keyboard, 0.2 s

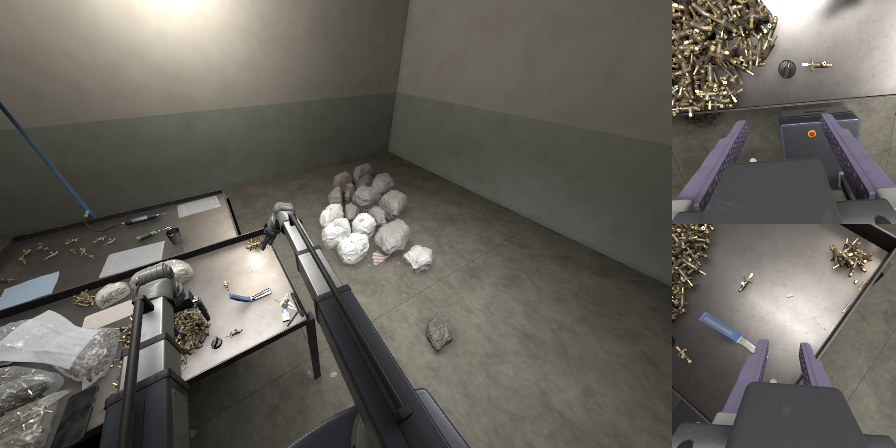R -306 682 723, -47 87 15, 48 10 87, 33. L -474 713 380, 0 100 0, 87 0 49, 80. Camera 1641, 0 61 79, 100 0 0

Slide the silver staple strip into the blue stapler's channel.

R> a37 r10 w20 i3 q5 j4 L> d13 s27
